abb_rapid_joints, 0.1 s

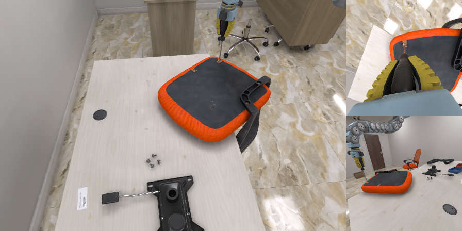R joints 25 27 -13 -1 -4 -27 -115, 798 -66 249, 0 0 -100, -89 -46 0, 18. Torso joints 427. Base. Camera -20 592 854, 57 -25 -78, -43 -90 -2
MoveAbsJ [24.9,27.3,-13.1,-0.7,-3.7,-26.5,-115.5], vmax, fine, tool0;
g_MoveTo 18.1;
Set_torso [427.1];
Set_base [0.0,0.0,0.0];

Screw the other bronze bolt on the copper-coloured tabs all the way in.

MoveAbsJ [24.9,27.2,-13.1,-0.7,-3.6,-26.6,-115.8], vmax, fine, tool0;
g_MoveTo 3.7;
Set_base [0.0,-0.1,0.0];
